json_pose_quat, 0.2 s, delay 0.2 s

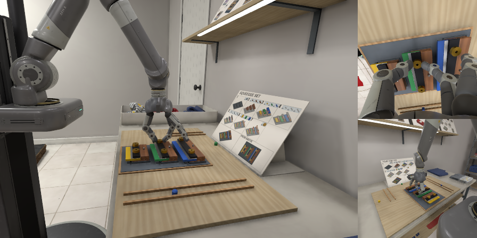R 503 4 73, 5 0 -100, 99 -10 5, 19, tips 0 -23 176, 30 111 168, 0 20 178, -30 110 168. Base. Camera 449 -776 341, 16 96 -23, 99 -16 4
{"arm": {"position": [0.503, 0.004, 0.073], "rotation": [0.017, 0.741, 0.671, 0.017], "gripper": 0.019, "thumb": [0.000, -0.023, 0.176], "index": [0.030, 0.111, 0.168], "middle": [0.000, 0.020, 0.178], "ring": [-0.030, 0.110, 0.168]}, "base": [0.000, 0.000, 0.000]}

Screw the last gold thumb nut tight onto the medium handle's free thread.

{"arm": {"rotation": [0.021, 0.956, 0.294, 0.009], "gripper": 0.004, "thumb": [0.000, -0.018, 0.175], "middle": [0.000, 0.015, 0.176]}}
